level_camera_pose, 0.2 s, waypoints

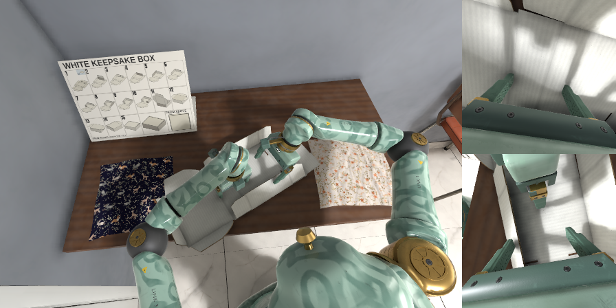R 108 711 353, -37 91 -18, -52 -4 85, 101. L -10 749 300, -1 100 2, 85 0 53, 96. Base. Camera 764, -2 87 50, 100 2 0
R527678338463591482448496585101 L498687325499600502585500553096 B500500500

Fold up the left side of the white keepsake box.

R526680340463591483448495585100 L497691325498600501585501553096
